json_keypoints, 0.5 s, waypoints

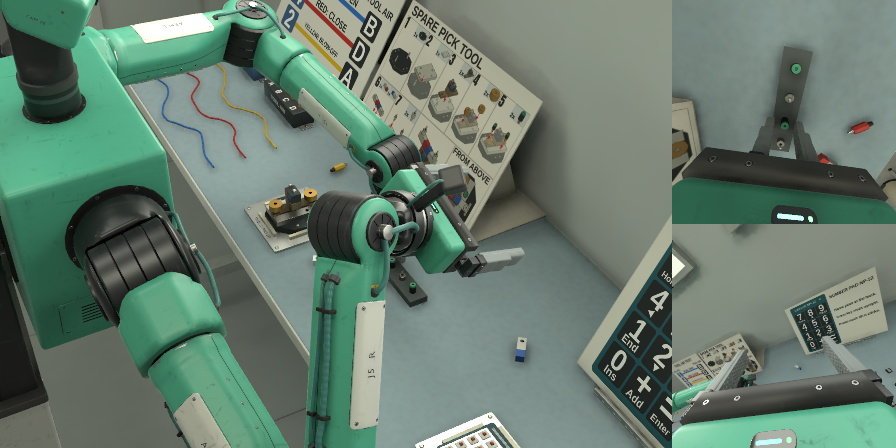R 434 -426 1359, 90 18 -40, 4 -94 -34, 110. L 557 3 907, -1 0 -100, -100 1 1, 29. Base. Camera -122 -1189 2125, 33 69 -64, 89 -45 -2
{"right": {"points": [326.7, -447.1, 1407.7, 432.0, -364.4, 1381.3, 436.8, -486.8, 1337.5]}, "left": {"points": [557.8, 2.6, 1027.2, 532.7, 3.0, 907.3, 581.4, 2.5, 907.0]}, "base": [0.0, 0.0, 0.000]}

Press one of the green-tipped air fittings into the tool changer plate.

{"right": {"points": [326.7, -447.1, 1407.5, 432.1, -364.4, 1381.1, 436.9, -486.8, 1337.5]}, "left": {"points": [557.4, 2.7, 1027.3, 546.7, 2.9, 907.4, 566.7, 2.7, 907.3]}}
